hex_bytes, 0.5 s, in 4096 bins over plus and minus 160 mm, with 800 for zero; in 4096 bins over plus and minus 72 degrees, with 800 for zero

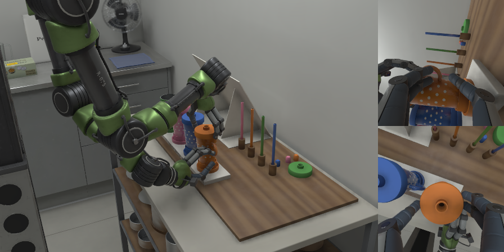R 33 621 1275, 11 98 14, 75 0 -66, 77, tips 0 -47 145, 12 47 147, -12 47 147. L 41 701 1215, 83 -14 55, 11 99 8, 30, tips 0 24 146, 12 -23 147, -12 -23 147. Base. Camera 1698, -2 43 90, 100 4 0

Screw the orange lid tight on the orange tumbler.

8097FF8097E88028918868008997F480079E800800799800800800800800800800C3E800800800800800800800800800800800800
